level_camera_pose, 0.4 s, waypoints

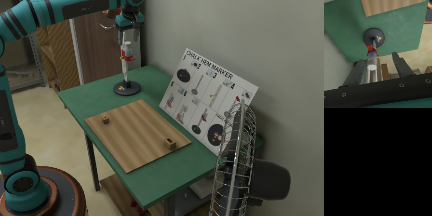R -147 502 1257, -16 96 24, -82 1 -57, 64. Camera 1611, 0 56 83, 100 0 0
R463625564484596524418501443064

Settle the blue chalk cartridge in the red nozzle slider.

R462622562484596524418501443064
